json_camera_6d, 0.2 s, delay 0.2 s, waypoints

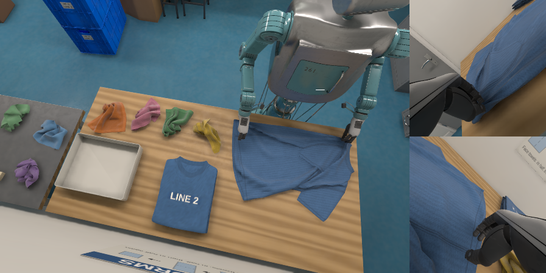R 210 -19 1243, 1 36 93, -20 91 -35, 32, tips 15 23 125, 21 70 125, 4 70 125. L 788 7 1247, -2 50 87, 20 -85 49, 0, tips 15 -43 123, 21 -57 125, 4 -56 125. Base. Camera 1982, -1 -37 -93
{"right": {"position": [0.210, -0.019, 1.243], "rotation": [0.980, 0.183, -0.083, -0.201, 0.913, -0.355], "gripper": 0.032, "thumb": [0.015, 0.023, 0.125], "index": [0.021, 0.070, 0.125], "middle": [0.004, 0.070, 0.125]}, "left": {"position": [0.788, 0.007, 1.247], "rotation": [-0.980, -0.181, 0.076, 0.195, -0.848, 0.493], "gripper": 0.000, "thumb": [0.015, -0.043, 0.123], "index": [0.021, -0.057, 0.125], "middle": [0.004, -0.056, 0.125]}, "base": [0.000, 0.000, 0.000]}

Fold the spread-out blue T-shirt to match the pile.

{"right": {"position": [0.209, -0.009, 1.261], "rotation": [0.980, 0.183, -0.083, -0.201, 0.909, -0.365], "gripper": 0.032, "thumb": [0.015, 0.024, 0.125], "index": [0.021, 0.070, 0.125], "middle": [0.004, 0.070, 0.125]}, "left": {"position": [0.788, 0.008, 1.247], "rotation": [-0.981, -0.181, 0.076, 0.195, -0.848, 0.493], "gripper": 0.000, "thumb": [0.021, -0.078, 0.102], "index": [0.020, -0.033, 0.113], "middle": [0.005, -0.044, 0.118]}, "base": [0.000, 0.000, 0.001]}
